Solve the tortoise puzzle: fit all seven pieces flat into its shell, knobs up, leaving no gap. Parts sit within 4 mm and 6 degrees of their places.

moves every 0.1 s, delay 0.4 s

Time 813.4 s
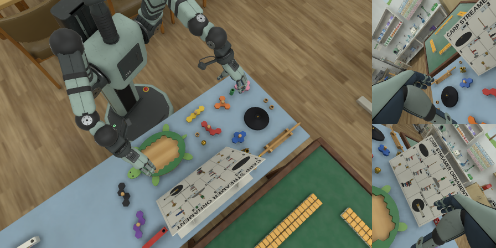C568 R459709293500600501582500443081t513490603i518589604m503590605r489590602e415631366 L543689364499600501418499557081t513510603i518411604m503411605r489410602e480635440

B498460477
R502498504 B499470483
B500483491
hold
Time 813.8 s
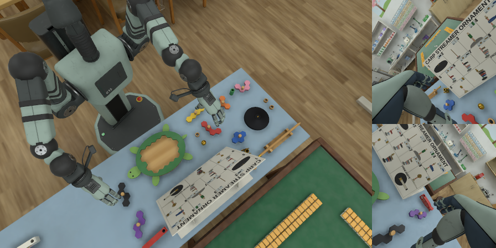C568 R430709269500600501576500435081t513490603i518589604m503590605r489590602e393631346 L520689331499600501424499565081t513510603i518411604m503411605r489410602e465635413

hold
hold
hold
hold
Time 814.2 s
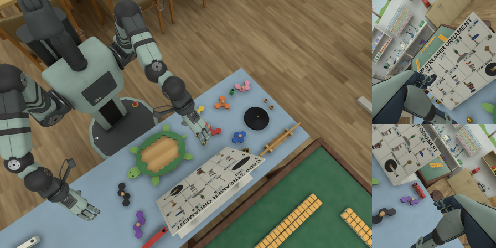C568 R417709260500600501573500432081t513490603i518589604m503590605r489590602e381631337 L509689318500600501427499568081t513510603i518411604m503411605r489410602e457635400

hold
hold
hold
hold
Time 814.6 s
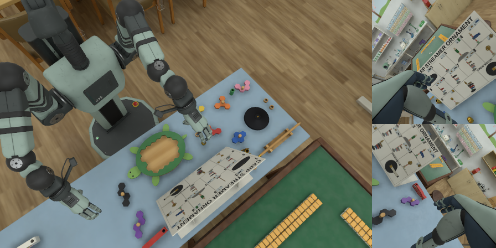C568 R418709261500600501573500432081t513490603i518589604m503590605r489590602e381631336 L510689319499600500427499568081t513510603i518411604m503411605r489410602e457635400

Lr500501500
Li501500500r500515501
Li502500500m501500500r500540492
Lm502500500r502554468
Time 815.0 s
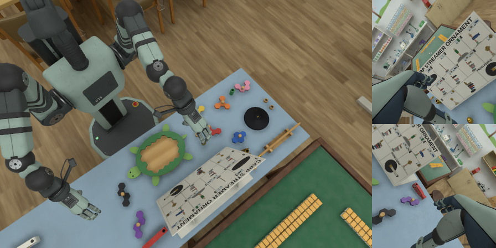C568 R418709260500600501573500432081t513490603i518589604m503590605r489590602e381631336 L510689319499600501427499568081t513510603i518411604m503411605r489410602e457635400

Lr502540454
Lr502518462
hold
Lr500500494
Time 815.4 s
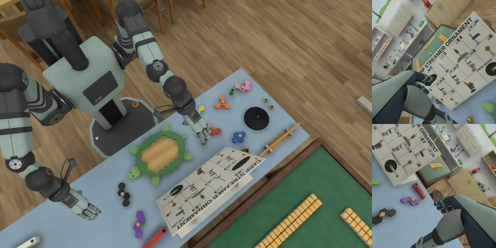C568 R418709260500600501573500432081t513490603i518589604m503590605r489590602e381631336 L510689319499600501427499568081t513510603i519411604m504411605r489437600e457635400

hold
Rr500499500
Ri501500500r500485501
Ri502500500m501500500r501459492
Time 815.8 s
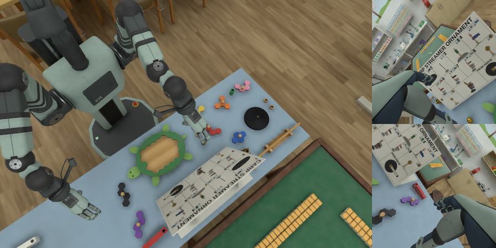C568 R418709260500600501573500432081t513490603i518589604m503590605r489590602e381631336 L510689319499600501427499568081t513511603i520411604m505411605r491466557e457635400

Rm502500500r502447467
Rr502461457
Rr502482465
Rr501497484
Rr500499494
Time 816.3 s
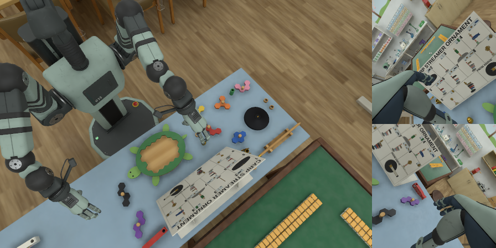C568 R418709261500600501573500432081t513490603i519589604m503590605r490573603e381631336 L510689319499600501427499568081t513511603i520411604m505411605r491466555e457635400

Rr500500495 L500500502t500499500i500504501m500501500
L502504507t500495501i500508501m500505500
L506508514t500492501i500510501m500508500
L511515523t500490501i500511500m500511500
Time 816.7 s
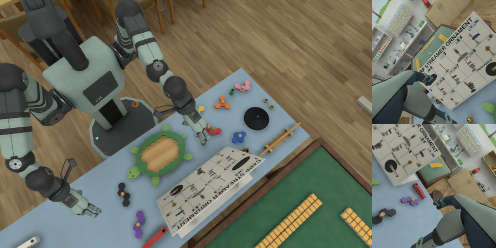C568 R418709261500600501573500432081t513490603i520589604m505590605r492533560e381631336 L510689319499600501427499568081t513511603i520411604m505411605r491466555e457635400

L517522531t500489500i500510500m500511500
L523529536500499500500t500489500i500511500m500511500
L528534538t500489500i500511500m500511500
L532537535500499500500t500489500i500511500m500511500
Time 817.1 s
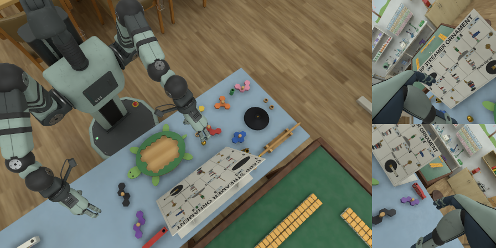C568 R418709260500600501573500432081t513489603i520589604m505590605r492533556e381631336 L511691321499600501427499568077t513506604i520419605m505415605r491466555e457635402

L535539530500499500500t500488500i500507500m500512500
L539540524t500490500i500505500m500505500
L542540518500498499500t500497500i500504500m500505500
L545540511t500497500m500503500
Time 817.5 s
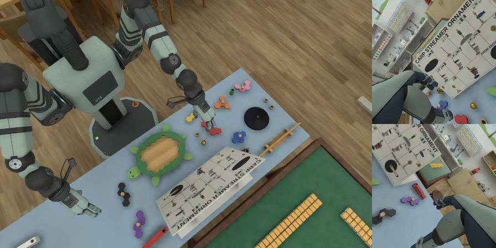C568 R418709261500600501573500432081t513489603i520589604m505590605r492533556e381631336 L520703335499600500426499567051t513493604i520432606m505428605r491466555e464635410

L546539505
L546538498499499500500t501488497i500506498m500506498r500500498
L546536493t500499500i501500500m500501500r501500500
L541533489500499499500i500499500
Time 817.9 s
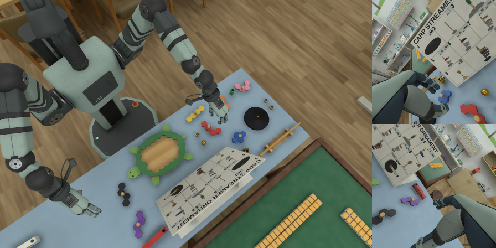C568 R418709261500600501573500432081t513489603i520589604m505590605r492533556e381631336 L537720345499600500425499566031t513482605i520440605m505438605r491466555e477641412

L535530488500499499500r500500501
L524528489
L514527493
L505521497
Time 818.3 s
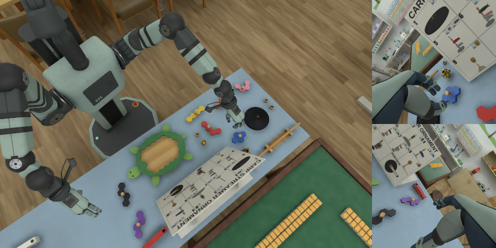C568 R418709261500600500573500432081t513489603i520589604m505590605r492533556e381631336 L557736345499600500424499565019t513476603i520444604m505443604r491466554e491655405

L501515499
L499507500
L499503501
L499500501
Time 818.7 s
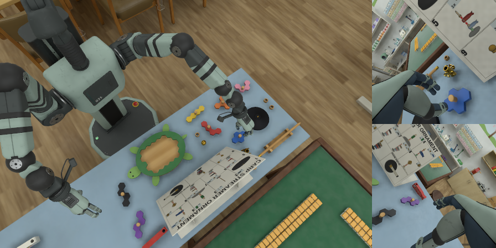C568 R418709261500600501573500432081t513489603i520589604m505590605r492533556e381631336 L568749341499600500423499564026t513480604i520442605m505441605r492466555e499670398

hold
hold
hold
hold
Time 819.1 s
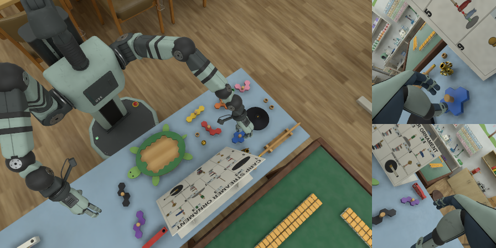C568 R418709261500600501573500432081t513489603i520589604m505590605r492533556e381631337 L569754340500600500423500564026t513480605i520442605m505441605r492466555e500673397

L498498500
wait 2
L499499501
hold
L499503500
L499511499
L499517498
L500517499
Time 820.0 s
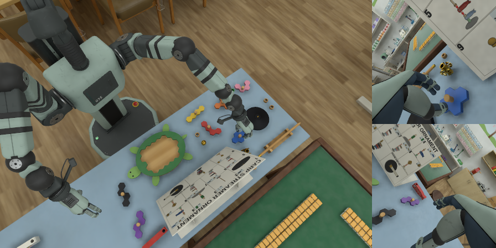C568 R418709261500600501573500432081t513489603i520589604m505590605r492533556e381631336 L569754340500600500423500564026t513480605i520442605m505441605r492466555e500673397

L500513500
hold
hold
hold
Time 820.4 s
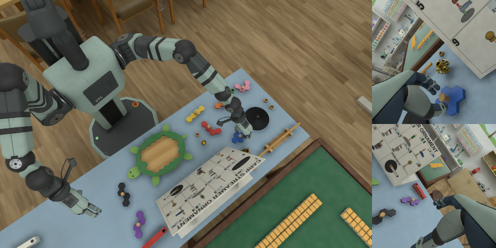C568 R418709261500600501573500432081t513489603i520589604m505590605r492533556e381631336 L569759340499600500423499564026t513480605i520442605m505441605r492466555e501675396

hold
Lt500496500i500503500m500503500
Lt500494500i500504500m500505500
Li500504500m500505500
Lt500495500i500505500m500505500
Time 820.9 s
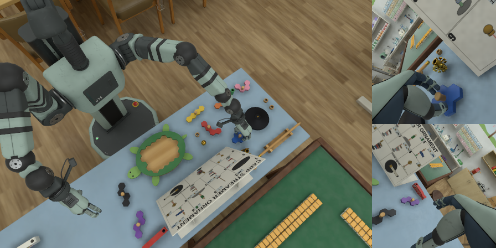C568 R418709261500600501573500432081t513489603i520589604m505590605r492533556e381631336 L569761340500600500423500564026t513480605i520442605m505441605r492466555e501678395

Lt500496500i500505500m500505500
Lt500496500i500505500m500505500
Lt500496500i500505500m500505500
Lt500499500i500502500m500505500
Li500499500m500506500
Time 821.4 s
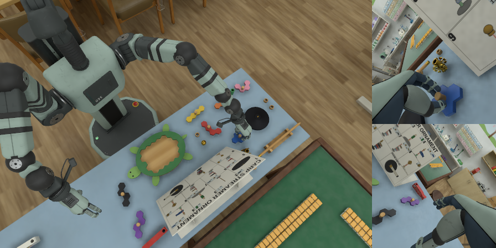C568 R418709261500600501573500432081t513489603i520589604m505590605r492533556e381631336 L569761340500600500423500564016t513475605i520446605m505447605r492466555e501678395

Lt500495499i500502499m500501499
Lt501490497i499505498m500501498r500500498
Lt500493498i500504499m500499499
L499495501m500501499r500500497
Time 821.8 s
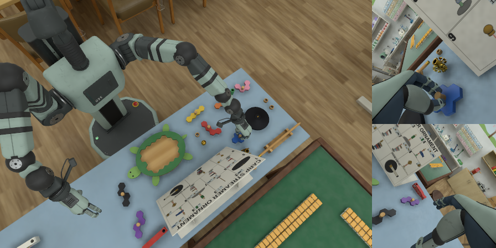C568 R418709261500600501573500432081t513489603i520589604m505590605r492533556e381631336 L569761340500600500423500564009t513472605i520450606m505452606r492466555e501678395

L499487501i499504499m500502499
L496477503500501500500t501494499i499505499m500503499r500500498
L491468508500505500500r500500498
L482466517500509499500t502494498
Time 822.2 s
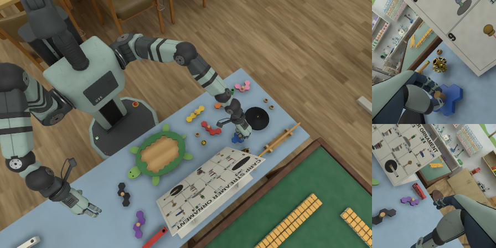C568 R418709261500600501573500432081t513489603i520589604m505590605r492533556e381631336 L569761340500600500423500564006t513470604i520450605m505453605r492466555e501678395

L469472528500513500500r500499498
L457482535500516500500t502493498i499505498
L451491536500520500500i499506498
L447497533500524500500t502492498r500499498e489478540
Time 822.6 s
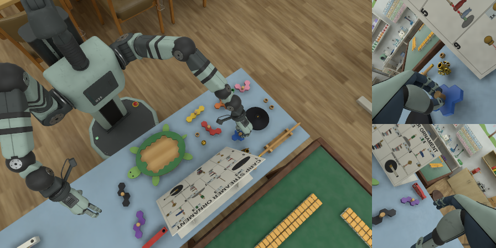C568 R418709261500600501573500432081t513489603i520589604m505590605r492533556e381631336 L567753341500600500425500566006t512470605i520450606m505453605r492466552e500671398

L444500527501527501500t502491497i498506498m500502499e490484536
L442500519501530501500
L439500511501534500500r500499499
L438500502500536500500
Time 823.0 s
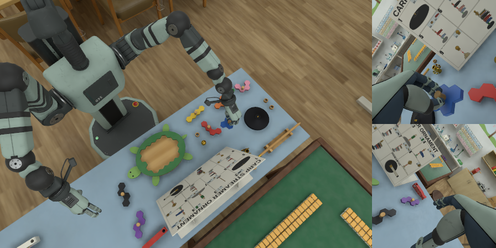C568 R418709261500600501573500432081t513489603i520589604m505590605r492533556e381631336 L551745354501600500442501582005t513470604i521451606m505454605r491465550e494656414

L439500491500537500500
L441500481501535501500
L444500473501532501500
L447500466500528500500
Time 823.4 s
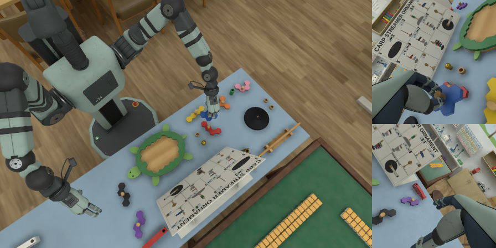C568 R418709261500600501573500432081t513489603i520589604m505590605r492533556e381631336 L527745363501600500482500598005t513470604i520450606m505454605r491464548e489649426

L452499461500524500500
L457500459500519500500
L463501460500514501500
L472505466500510501500
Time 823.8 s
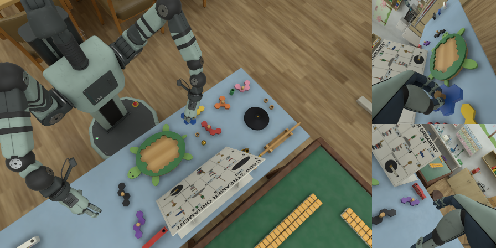C568 R418709261500600500573500432081t513489603i520589604m505590605r492533556e381631336 L503745356500600500531500595005t513470604i520450606m505454605r491464548e486647420

L481513475500508500500
L488519486499505500500
L495517494499502500500
L499511499
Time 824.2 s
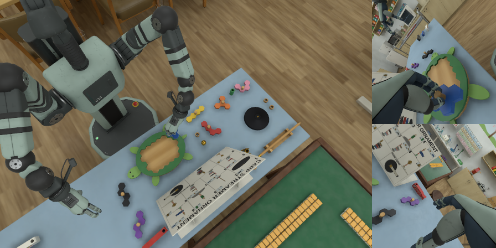C568 R418709261500600501573500432081t513489603i520589604m505590605r492533556e381631336 L486745341500600500556500583005t513470604i520450606m505454605r491464548e484648405

L500505501
hold
hold
hold
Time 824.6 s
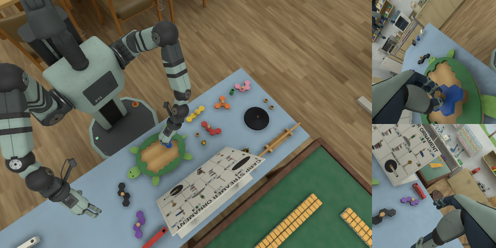C568 R418709260500600501573500432081t513489603i520589604m505590605r492533556e381631336 L479752332500600500564500577005t513470604i520450606m505454605r491464548e485653396

hold
L500500501
hold
Lt502492498i499508498r500500499
L500499501
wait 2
L501501501499498502500
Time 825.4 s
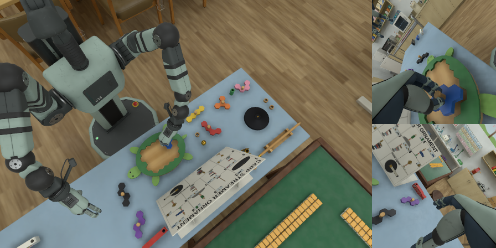C568 R418709261500600501573500432081t513489603i520589604m505590605r492533556e381631336 L479753332500600500564500577005t513470604i520450606m505454605r491464548e485654395

L502502500499495505500
L502503500499494506500
L502503501499494506500i498507497m500501500
hold
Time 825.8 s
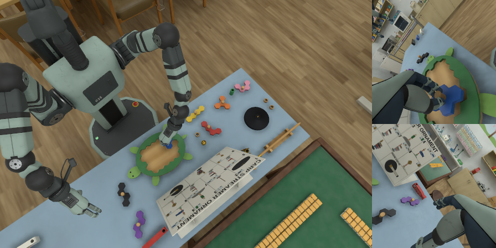C568 R418709261500600501573500432081t513489603i520589604m505590605r492533556e381631336 L479753332500600500564500577005t513470605i521451606m505454605r491464547e485654395

L500500501
hold
L499499500500499500500
hold
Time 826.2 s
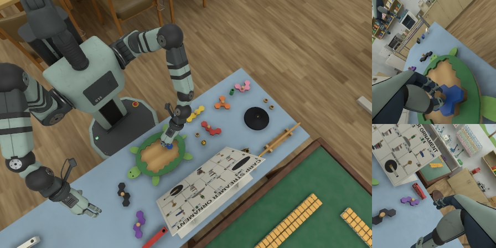C568 R418709261500600501573500432081t513489603i520589604m505590605r492533556e381631336 L480754331492600499558506582005t513470605i521451606m505454605r491464547e489657397

hold
L499500501500499499500
L498502500500499497500
L498503500500499498500
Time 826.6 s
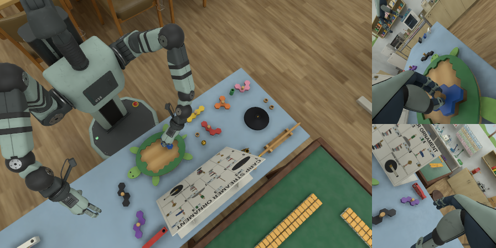C568 R418709261500600501573500432081t513489603i520589604m505590605r492533556e381631336 L480755332491600498557506582005t513470605i520451606m506454605r491464547e489657397

L499504500
L500505501
L500504502
L499503503
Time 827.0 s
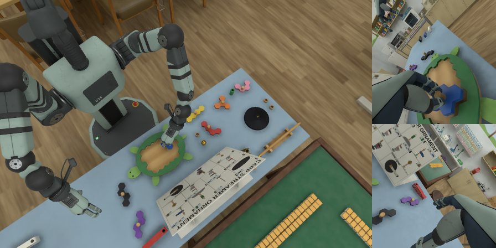C568 R418709261500600501573500432081t513489603i520589604m505590605r492533556e381631336 L480755331493600498555505583005t513470605i520451606m506454605r491464547e489656397

L499502504500501500500
L499502504
L499503502
hold
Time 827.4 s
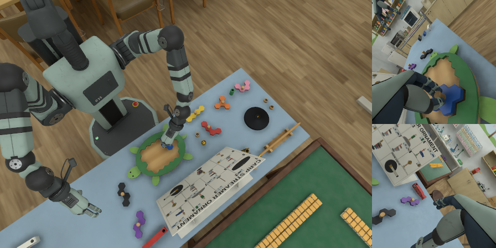C568 R418709261500600501573500432081t513489603i520589604m505590605r492533556e381631336 L480757331493600498555505583005t513470605i520451606m506454605r491464547e489657396

Lt503492497
L500500501
hold
hold
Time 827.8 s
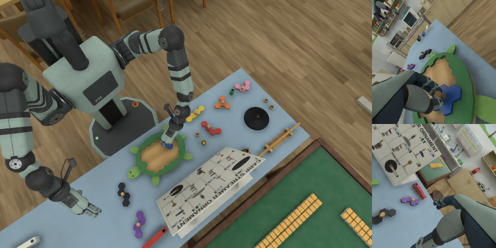C568 R418709261500600501573500432081t513489603i520589604m505590605r492533556e381631336 L480758332493600498556505583005t513470605i520451606m506454605r491464547e490658396

hold
Lt501496499i499504499m499500500
Lt500500501i500501500m500501500
Lt500501500i500499500m500499500
hold
Lt500501499i500499500m500498500
Li500499500m500498500
Lt500505500i500495500m500493500
Lt500505500i499495499m500492500r500501504
Li499497499r500503505
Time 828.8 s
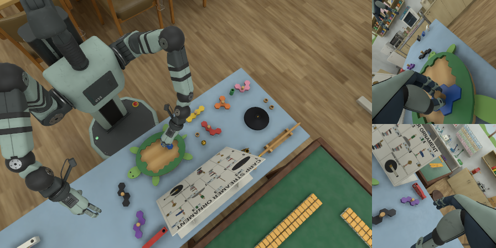C568 R418709261500600501573500432081t513489603i520589604m505590605r492533556e381631336 L480759332493600498556505583008t513471605i520449606m505453605r491464547e490658396

Lr500502506
Lr500501505
Lr500500504
hold
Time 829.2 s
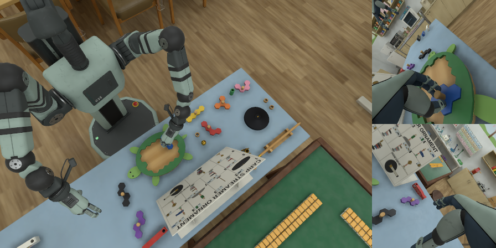C568 R418709261500600501573500432081t513489603i520589604m505590605r492533556e381631336 L480759332493600498556505583017t513476604i520445605m505446605r492465548e490658396

hold
L499490501t500504500i500497500m500497500
L500480502
L506471506500497499500
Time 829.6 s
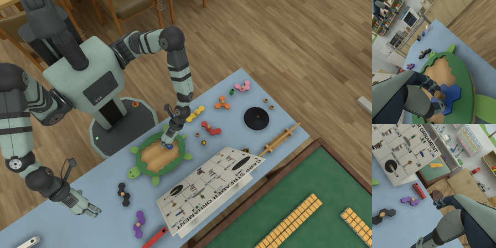C568 R418709261500600501573500432081t513489603i520589604m505590605r492533556e381631336 L480759332493600498556505583020t513477604i519445605m505444605r492466555e490658396

L515467512500494499500
L530474524500489500500
L542487534500484500500
L548496539500481500500
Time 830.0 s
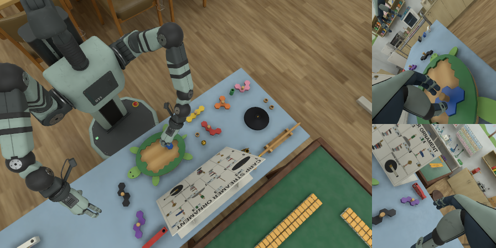C568 R418709260500600501573500432081t513489603i520589604m505590605r492533556e381631336 L480755333493600498556505583024t513479604i519443605m505442605r492466555e488656397

L550499539501478499500
L549500539501476499500
L549499539501474499500e503502533
L549499539501473499500
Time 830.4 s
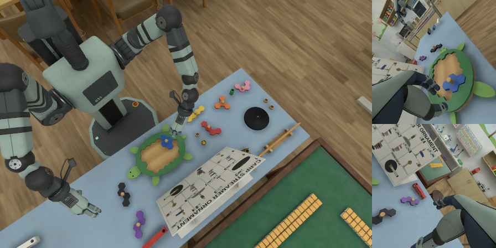C568 R418709261500600501573500432081t513489603i520589604m505590605r492533556e381631336 L494745343495600497539505592026t513480604i519442605m505441605r492466555e487649410

L549499538501472499500
L548499538501472499500
L548499538501472499500
L549499539501471499500
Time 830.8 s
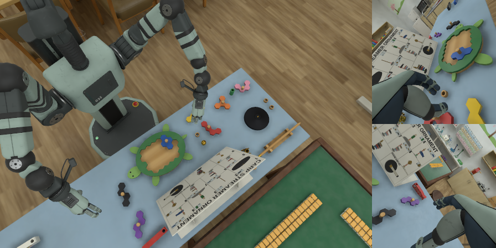C568 R418709261500600501573500432081t513489603i520589604m505590605r492533556e381631336 L515745360496600497504503600026t513480604i519442605m505441605r492466555e489649425

L549499538501472499500
L549499538502473499500
L548500539502474500500
L548499538501476500500
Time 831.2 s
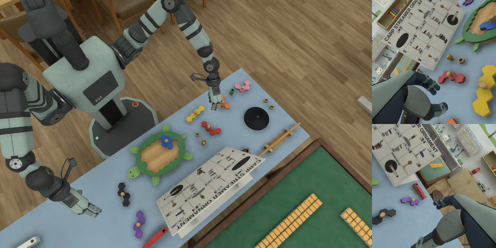C568 R418709261500600501573500432081t513489603i520589604m505590605r492533556e381631336 L536745376498600497463502593026t513480604i519442605m505441605r492466555e489650435

L547499537501479499500
L544499535501483499500
L539501531501487500500
L527510522500490500500
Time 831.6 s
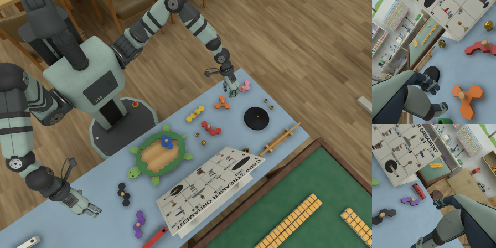C568 R418709261500600501573500432081t513489603i520589604m505590605r492533556e381631336 L558745392499600499430500572026t513480604i519442605m505441605r492466555e491653438

L517518514500493499500
L507519507
L502515502
L499507500
